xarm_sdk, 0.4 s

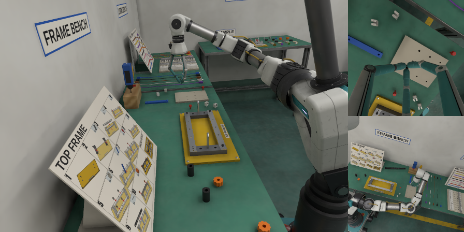R 542 -561 93, 0 -2 -100, -99 -11 0, 5, tips 0 -6 199, 8 5 199, -8 6 200. Base. Camera 444 651 510, 11 -88 -46, -99 -9 -7
arm.set_servo_cartesian([542.2, -560.7, 92.7, 180.0, -0.9, -83.9])
arm.set_gripper_position(23)
arm.move_thumb(0.0, -6.5, 199.2)
arm.move_index(8.3, 5.1, 199.4)
arm.move_middle(-8.2, 5.9, 199.6)
base.move(0.0, 0.0, 0.0)

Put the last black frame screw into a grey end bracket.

arm.set_servo_cartesian([527.7, -451.5, 103.9, 179.8, -0.3, -83.9])
arm.set_gripper_position(0)
arm.move_thumb(0.0, -3.5, 198.2)
arm.move_index(1.6, 2.5, 197.2)
arm.move_middle(-1.4, 3.0, 197.4)
base.move(0.0, -0.1, 0.0)
